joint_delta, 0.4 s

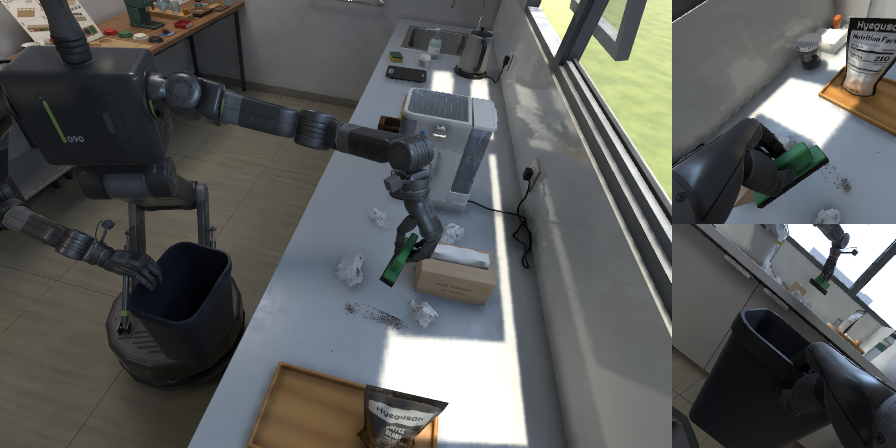R joints 2 28 -58 110 -136 28 145, 209 73 683, 9 40 -91, 22 88 41, 0, tips 15 38 124, 20 54 125, 5 52 125, -13 51 120, -27 61 108. L joints 46 75 -14 55 68 -79 21, 428 713 981, 4 -31 -95, -68 -71 20, 12, tips 14 -30 124, 16 -58 125, 4 -58 125, -13 -55 122, -28 -54 109. Torso joints 279. Base. Camera 952 444 1583, -72 15 -68, 14 99 7

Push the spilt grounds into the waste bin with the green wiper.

R502504496500509489494499t506535482i499485494m500492495r501494497l500500500 L500500500500500500500488t504472490i504521491m501504499r501502499l500501500 B500500500
